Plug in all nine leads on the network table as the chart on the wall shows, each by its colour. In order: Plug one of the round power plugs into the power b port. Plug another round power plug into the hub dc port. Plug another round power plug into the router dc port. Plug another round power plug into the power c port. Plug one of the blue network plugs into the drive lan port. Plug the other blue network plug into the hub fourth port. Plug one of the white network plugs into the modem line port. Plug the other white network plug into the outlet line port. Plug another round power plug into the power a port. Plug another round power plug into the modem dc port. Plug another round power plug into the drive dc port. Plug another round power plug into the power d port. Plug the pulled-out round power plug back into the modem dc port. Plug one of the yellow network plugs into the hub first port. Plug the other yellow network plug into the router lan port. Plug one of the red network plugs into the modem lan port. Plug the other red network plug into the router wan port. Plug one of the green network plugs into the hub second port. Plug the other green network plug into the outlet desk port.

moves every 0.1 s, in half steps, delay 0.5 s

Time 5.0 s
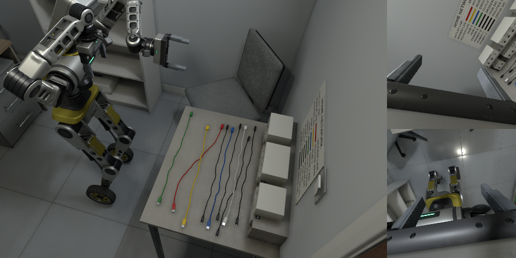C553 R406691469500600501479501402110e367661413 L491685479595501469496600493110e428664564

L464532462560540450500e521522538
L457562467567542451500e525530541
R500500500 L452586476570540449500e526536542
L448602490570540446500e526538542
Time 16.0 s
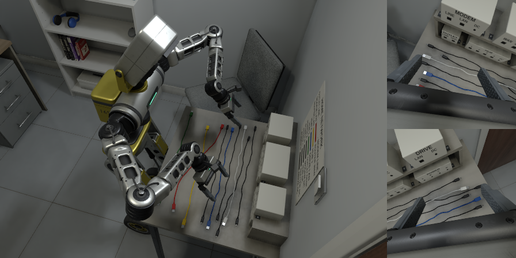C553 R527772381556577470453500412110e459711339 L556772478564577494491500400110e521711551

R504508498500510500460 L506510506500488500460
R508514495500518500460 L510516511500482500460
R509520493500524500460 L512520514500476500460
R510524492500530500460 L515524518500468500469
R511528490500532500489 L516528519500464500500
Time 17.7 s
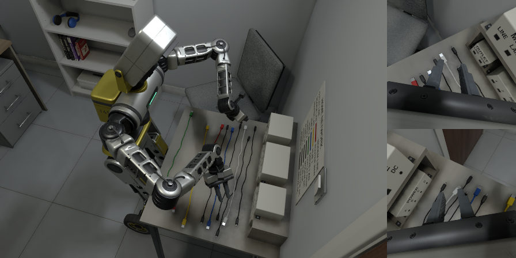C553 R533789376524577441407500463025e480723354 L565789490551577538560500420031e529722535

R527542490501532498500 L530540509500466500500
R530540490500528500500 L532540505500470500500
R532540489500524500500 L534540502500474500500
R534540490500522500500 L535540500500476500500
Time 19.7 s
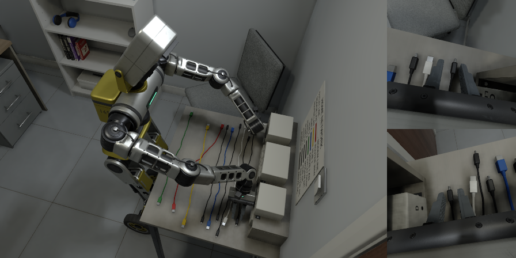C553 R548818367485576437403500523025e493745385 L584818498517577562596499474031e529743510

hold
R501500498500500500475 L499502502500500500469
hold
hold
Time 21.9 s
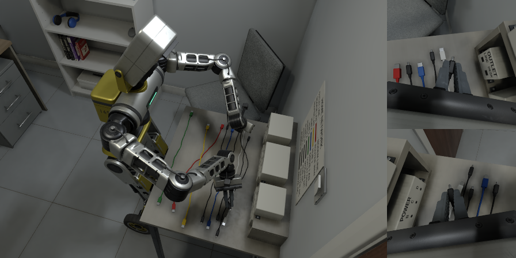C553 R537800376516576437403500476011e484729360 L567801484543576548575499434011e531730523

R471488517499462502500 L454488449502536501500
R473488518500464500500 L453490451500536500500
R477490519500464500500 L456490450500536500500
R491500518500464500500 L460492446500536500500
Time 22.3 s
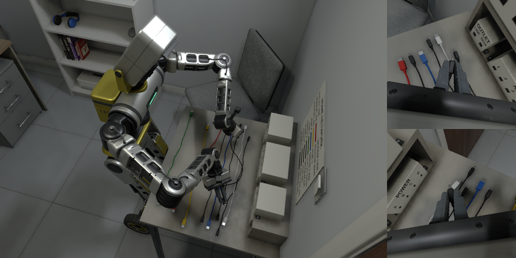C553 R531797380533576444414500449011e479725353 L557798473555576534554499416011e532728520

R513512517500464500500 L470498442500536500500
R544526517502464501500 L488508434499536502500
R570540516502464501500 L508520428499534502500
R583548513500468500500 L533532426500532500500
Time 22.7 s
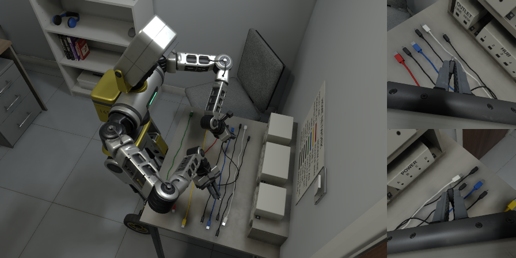C553 R524795384547576456432500427011e473722348 L547796462562576519529500404011e532726515

R585548509500472500500 L550542425500530500500
R578542507500480500500 L558544427500528500500
R566536503500488500500 L556542434500524500500
R558530497501494498500 L553536448498518499500
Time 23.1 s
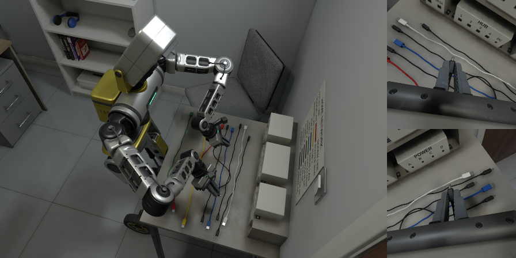C553 R530798388557576470454500411011e473722347 L542796448565576501502500400011e532726508

R551526493501496498500 L549530462497510501500
R541520494 L545526471499504502500
R528514496 L542522476500502500500
R515506498 L534518483
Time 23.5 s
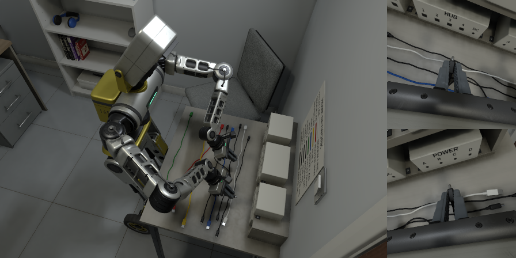C553 R547808390562576481471499404011e479726353 L553805432564576488480501402011e531730500

L526514488
L513508494
hold
L502498501
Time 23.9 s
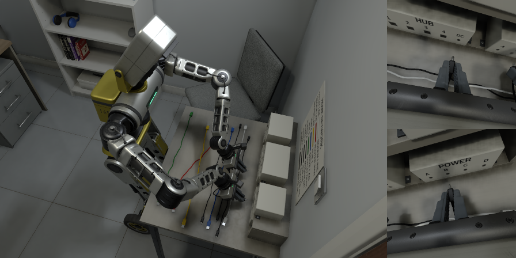C553 R558814389563576483474500403011e482730357 L564811424562576483473500404011e529734495

hold
hold
R507502497
R512502496
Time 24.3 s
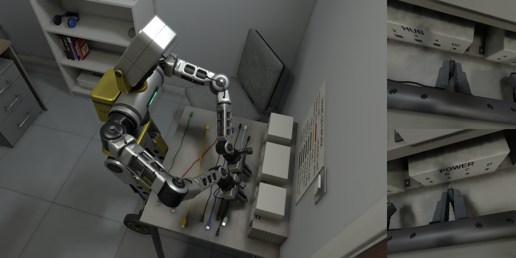C553 R559814388563576483474500403011e482730357 L568814421562576483473500404011e528735493

R514500497
R514500497
R511500497
R509500496
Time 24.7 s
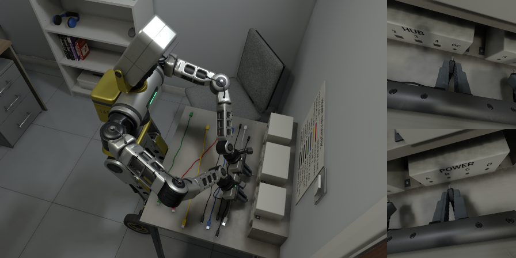C553 R559814388563576483474500404011e482730358 L568814422562576483473500404011e528735493

R508500498
R509500496
R512498496
R515498495499500497500 L500502500
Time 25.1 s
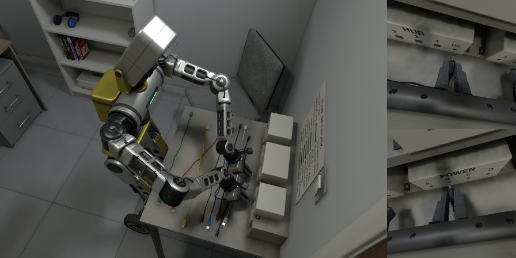C553 R562814387563576483474500404011e483730359 L568814422562576483473500404011e528735493

R519498495
R520500494499500495500
R523500493
R526500492
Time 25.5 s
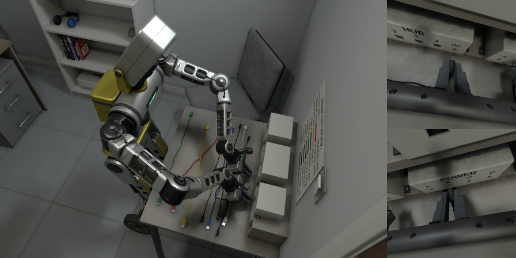C553 R563814387562577483474500403011e484730359 L568813422563576483473500404011e528735493

R528498491
R526500492
hold
hold
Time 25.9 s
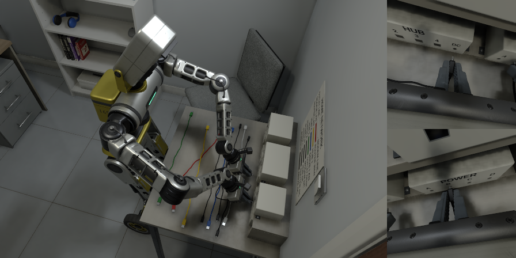C553 R564814387563576483474500404011e484730360 L568813422563576483473500404011e528735493

R518500494499500497500
R511500497
R503500499499500497500e502494501
R497500501e502494501
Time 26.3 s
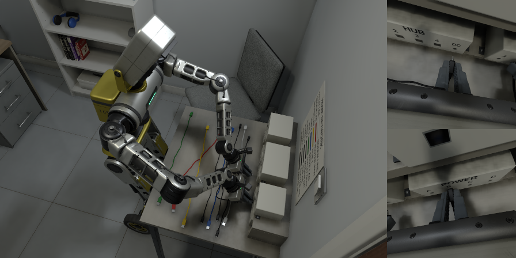C553 R565814387562576483473500404011e484730360 L568813422563576483473500404011e528735493

R496500502500500500500e500498500
hold
hold
hold
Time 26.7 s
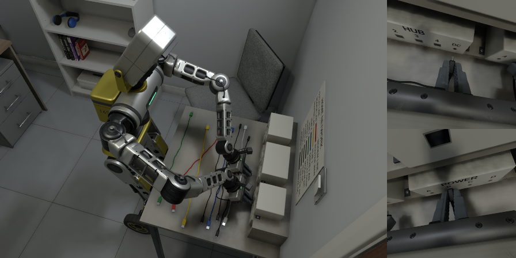C553 R565814387562576483473500404011e485729360 L568814422563576483473500404011e528735493

R500500500500500500500
hold
hold
hold
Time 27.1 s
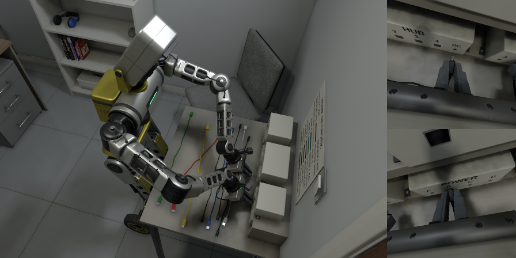C553 R565814387562576483473500404011e485729360 L568814422562576483473500404011e528735493

R498500499500500500510
R498500499500500500509
hold
hold
R496496502 L503500499
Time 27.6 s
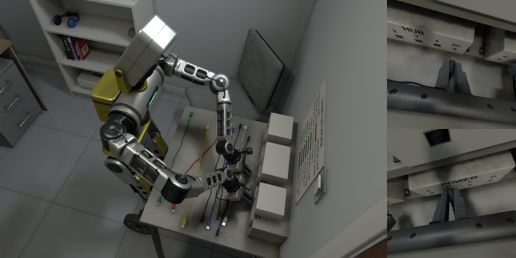C553 R565814387562576483473500404011e485729360 L568814422562576483473500404011e528735493

R482490506 L509500496
R468480506 L513500494
R457468509500504500500 L513500494
R448452508500508500500 L512500496
R442436507500514500500 L511500497
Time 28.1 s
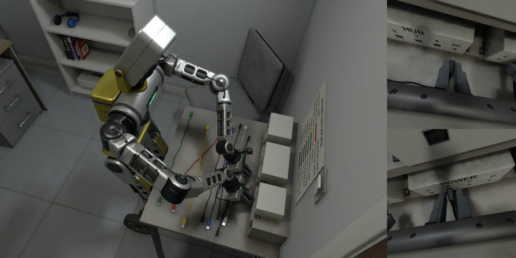C553 R564814386562576483473500404020e484729360 L568814422562576483473500404011e528735493

R437426500500520500500 L508498498
R436424494500524500500 L508498498
R436430487501528503500 L509498496499500497500
R437442476501534503500 L511500497
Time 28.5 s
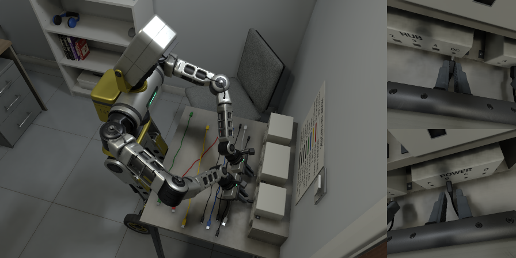C553 R556809388562576481471500404020e481725355 L571814421562576483473500404011e528736492

R441454467499536502500e480472486 L514498497
R445468460499536502500 L516498496498500496500
R452478459500534500500 L519498495
R460484462500530500500 L519498495
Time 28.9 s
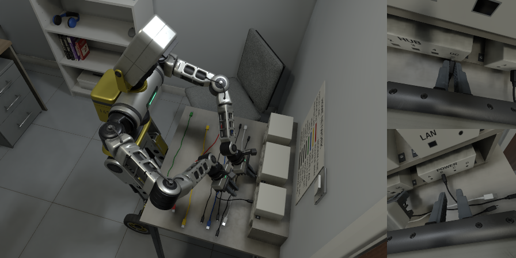C553 R543793388559576472457500410020e475716349 L573814420562576483473500404011e528736491

R469486470499524502500 L518498494
R477492479501516503500 L522498495
R487496487502510501500 L525498494
R497500493
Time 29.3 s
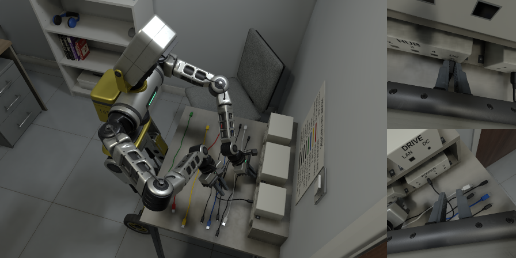C553 R530783381549576458435500424020e470712346 L574814420563576482474500404011e527736490

hold
hold
hold
hold
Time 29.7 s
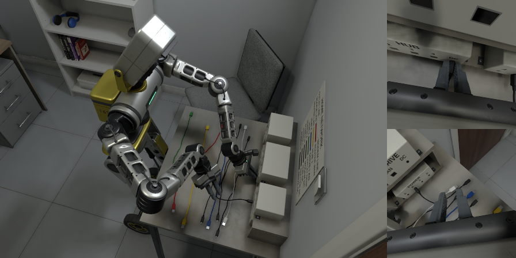C553 R523780375542577452424500435020e467711344 L574814420562576483474500404011e527736490

hold
R505504499
R507506497
hold
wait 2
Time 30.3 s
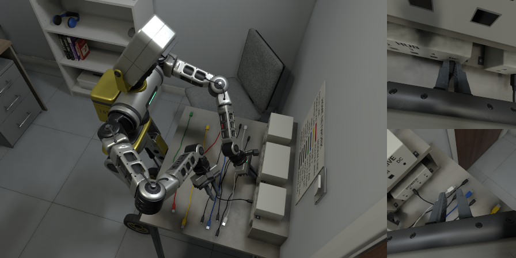C553 R523780375541577451424500435020e467711344 L574814420562577483474500404011e527736490

L518498494499502495500
L511498497
L503498499498500496500
L497498501498500499500
hold
L497498501
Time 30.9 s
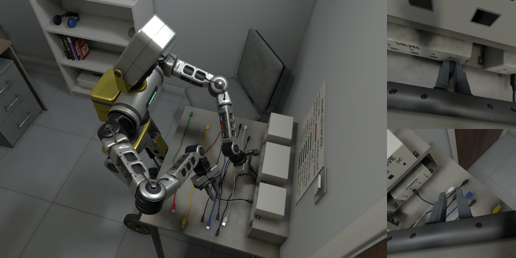C553 R523780375541577451424500435020e467712344 L574814420562577483473500404011e527736490

hold
hold
L500500500
hold
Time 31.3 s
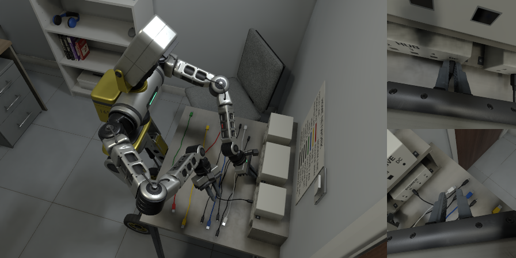C553 R524781374541577451424500435020e467712344 L574814420562576482473500404011e528736491

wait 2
L499500502500500500510
L499500502500500500509
hold
L500500500
R500500500500502500500 L495496501
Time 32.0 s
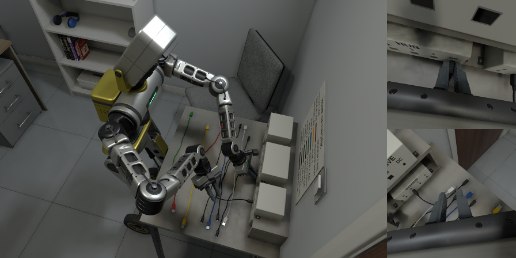C553 R524781374541577451424500435020e467712344 L574814420563576482473500404011e527736491

R498502499500506500500 L482488506
R497504498500512500500 L468476511
R492506498500520500500 L455462517
R489508496500526500500 L448448525
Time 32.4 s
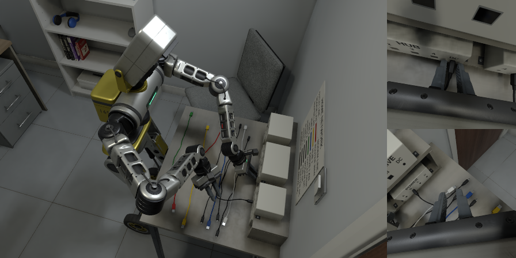C553 R524781374541577451424500435020e467712344 L574814420563576482473500404020e528736491

R487508494498530499500 L445432532
R485510493500534500500 L446422542502498501496
R485512493500534500500 L451424554502492501500
R485512493500534500500 L460438562500482500500
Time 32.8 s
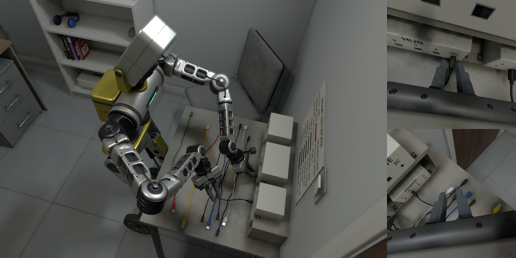C553 R523781374538577449420500441020e469713345 L569810422563576482473500404020e530732495

R484510495500536500500 L475462564500470500500
R484510495500536500500 L489484561500464500500
R484514495500536500500 L497496559502462501500
R486522496500534500500e518504516 L498500557502460501500
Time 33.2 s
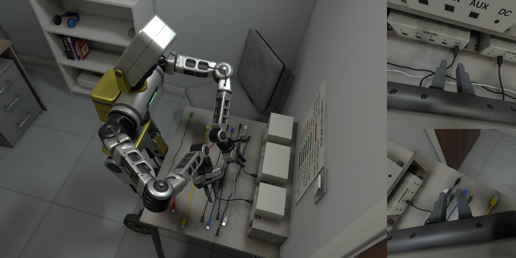C553 R520783373525577441408500461020e473715348 L557795430563576483474500403016e532721505

R486534496500532500500e522502518 L498502557500460500500
R488548497500530500500e517518518 L498502557500462500500
R488562497500528500500 L496500556500462500500
R489568498500522500500 L495500555500462500500
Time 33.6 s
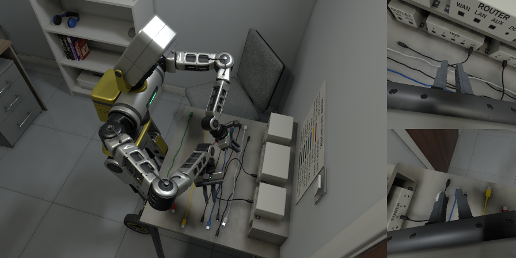C553 R517786372508577436401500488020e476719350 L552788443565576497496499400016e533718510

R491570499500516500500 L496502556502462501500
R496560500500512500500 L496500556502464501500
R498544499500508500500 L495500555500464500500
R499528502501506498500 L495500555500462500500e500490516
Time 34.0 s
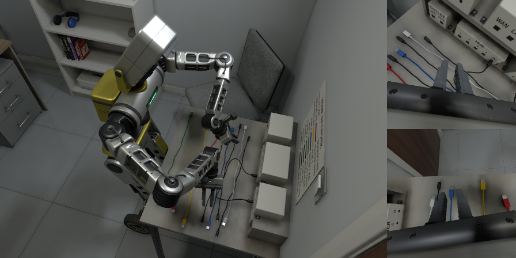C553 R514795371492577436401500512020e480723354 L552788456563576516525499403016e533720513

R500512500 L495500555500462500500e500480512
Re500500500 L496500553500462500500e499474513
R500500500 L493504554500462500500e498484515
L492512551500462500500e498500522
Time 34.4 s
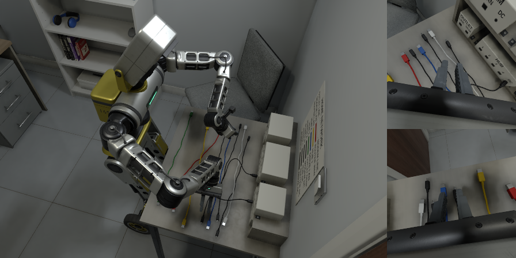C553 R512809371484576437403500524020e482731357 L551788468556576533551500414016e532722518

L493524547500464500500
L493538543500468500500
L493554538501470503500
L493562531499472502500
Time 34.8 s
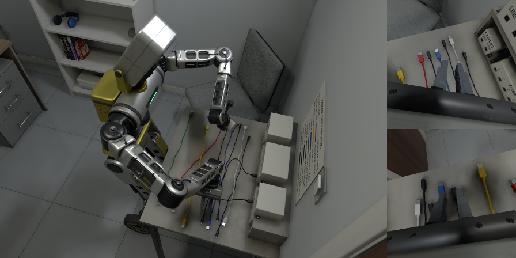C553 R512811371483577438404500526020e482732357 L550788480544576547574499433016e532717521

L493566524500476500500
L495562520500480500500
L496548514500486500500
L498530508500492500500
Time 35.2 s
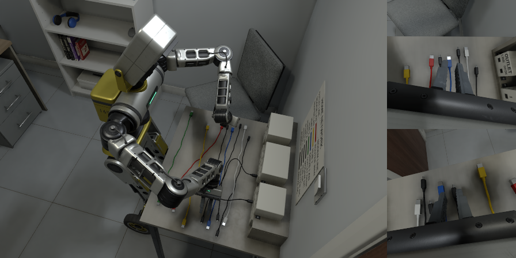C553 R512811371483577438403500526020e482732357 L548794491530577557589499454016e532722524

L499512502
hold
L500500500
hold
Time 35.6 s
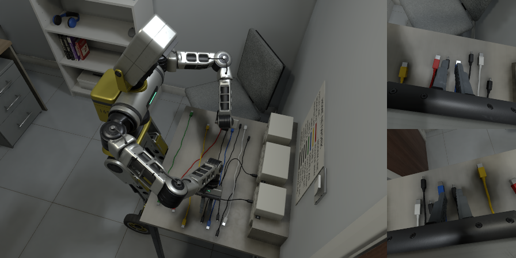C553 R512811371483577438403500526020e482732357 L547808496519577562596500471016e531730524

hold
hold
R497498501
R495498501
R497498501
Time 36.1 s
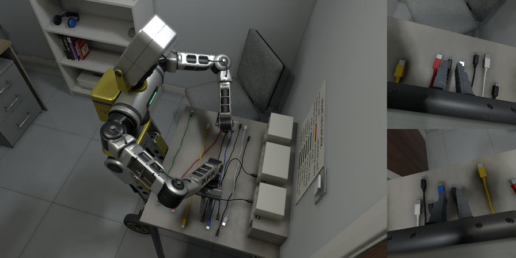C553 R512811371483577438403500526020e482732357 L546811496517577562596500473016e531731524

hold
hold
R500502500
R498510496 L501508503
R498520492 L500520507
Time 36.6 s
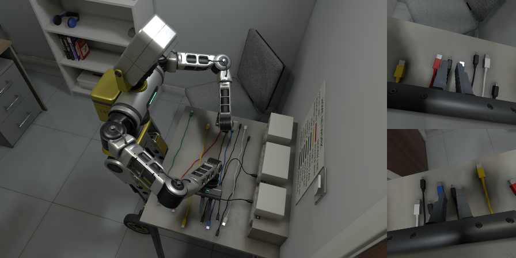C553 R511811371483577438403500526020e482731357 L546811496517577562596500473016e531731524

R496528488501502503500 L502530513
R496534488 L503534514
R496532491500502500500 L501532510
R499524495 L501526505
R501520498 L501520503
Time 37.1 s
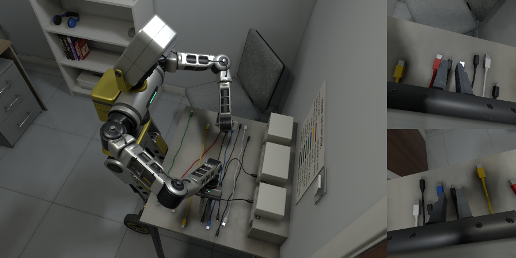C553 R511813370483577438403500526020e481732357 L546813497517577562596500473016e530732524

R500518500 L500516500
L500510500
hold
L500504500500498500500
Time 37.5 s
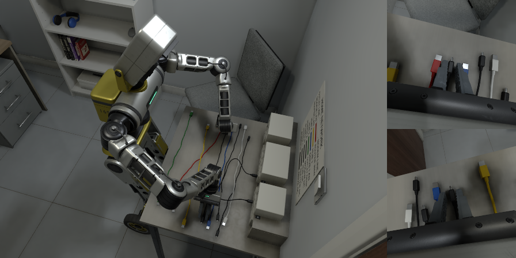C553 R510819368482576438404499528020e481736358 L547819499517576562596500473016e530736524

R500500500500500500480 L500504500500498500484
hold
hold
hold
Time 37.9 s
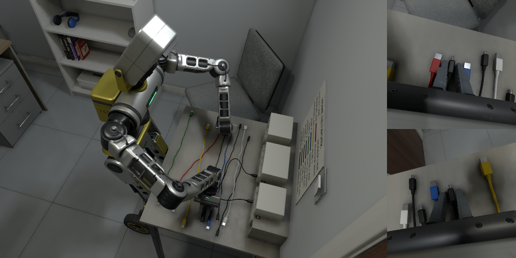C553 R510822368482577438404500528020e481737359 L547821499518576562596500473016e530737523

hold
hold
R505488503500496500500 L502490497498504499500
R513472506500492500500 L506472490498508499500
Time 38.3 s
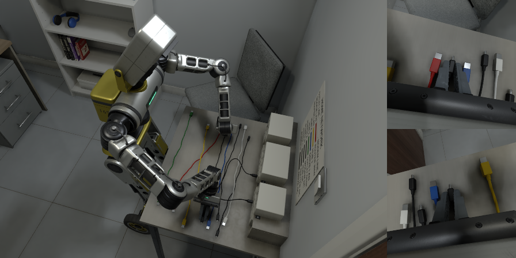C553 R510822368482577438404500528011e481737359 L547821499517576562596500474011e530737523

R519452507500488500500 L513448482500514500500
R523438509500482500500 L515432474500520500500
R524432510500474500500 L511428462500526500500
R523436512500470500500 L502434450502534501500
R514456511500466500500 L493450442502536501500
R505476508500464500500 L487468441500536500500
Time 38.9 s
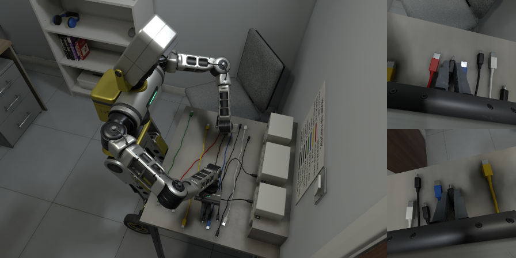C553 R513816369485577437402500522011e482734358 L549815497521577561595499468011e530733524

R501486505500464500500 L484476441500538500500
R501488505500466500500 L482478440500538500500
R500488507500466500500 L481478439500536500500
R500488507500464500500 L481480439500536500500
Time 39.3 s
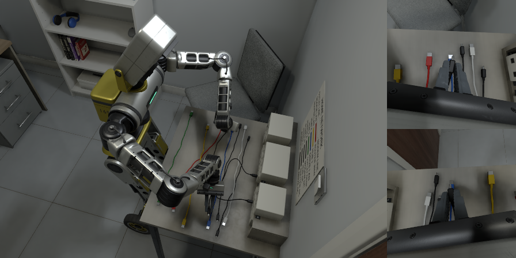C553 R517803371500577436400500500011e481725355 L549802487535577554584500446011e532725521

R500488507500464500500 L481480439500538500500
R498488508500466500500 L481478439500538500500
R499488509500466500500 L479478438500538500500
R499488509500464500500 L479478438498536499500
